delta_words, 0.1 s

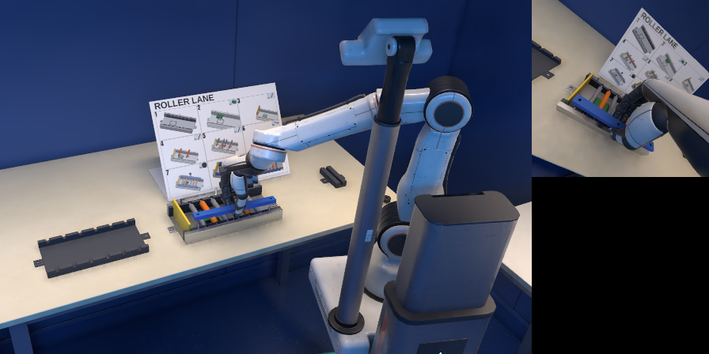R -18 967 1324, 0 100 -1, -44 1 90, 17, tips 21 45 176, 33 83 178, 9 84 177, -14 61 79, -31 59 73. Base. Camera 1054, 4 55 84, 100 -7 0

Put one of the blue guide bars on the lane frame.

R right 1 down 2 near 1 tipaway 3 ccw 1 close 15t501515496i499493498m499494498r500500500l501500500
